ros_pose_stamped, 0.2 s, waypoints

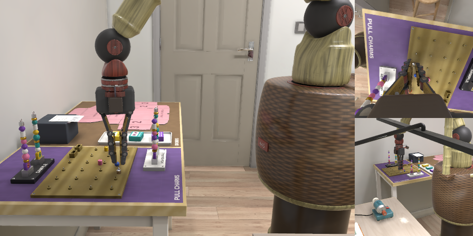R 640 45 54, -1 -1 -100, 100 -3 -1, 8. Base. Camera 661 808 368, -22 -94 -27, -97 22 1
pose: {position: {x: 0.6400, y: 0.0455, z: 0.0540}, orientation: {x: 0.717, y: 0.698, z: -0.004, w: 0.001}}
gripper: {position: 0.0080}
base: {forward: 0.0000, left: 0.0000, turn_left: 0.000}

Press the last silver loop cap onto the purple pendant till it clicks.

pose: {position: {x: 0.6406, y: 0.0452, z: 0.0534}, orientation: {x: 0.717, y: 0.697, z: -0.003, w: 0.001}}
gripper: {position: 0.0090}
base: {forward: 0.0002, left: 0.0001, turn_left: 0.000}
